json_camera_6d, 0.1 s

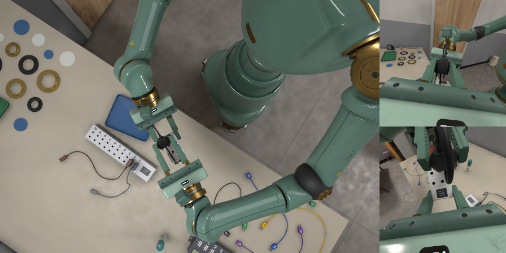R -60 37 744, 37 80 47, -87 48 -12, 44. L -63 45 661, -48 -85 20, 88 -47 13, 34. Camera 994, 0 -9 -100
{"right": {"position": [-0.060, 0.037, 0.744], "rotation": [0.319, 0.361, -0.876, -0.871, 0.475, -0.122], "gripper": 0.044}, "left": {"position": [-0.063, 0.045, 0.661], "rotation": [0.016, -0.233, -0.972, 0.875, -0.467, 0.126], "gripper": 0.034}}

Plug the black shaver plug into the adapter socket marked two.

{"right": {"position": [-0.060, 0.037, 0.744], "rotation": [0.319, 0.360, -0.877, -0.871, 0.476, -0.121], "gripper": 0.034}, "left": {"position": [-0.085, 0.057, 0.657], "rotation": [0.014, -0.236, -0.972, 0.873, -0.471, 0.127], "gripper": 0.024}}
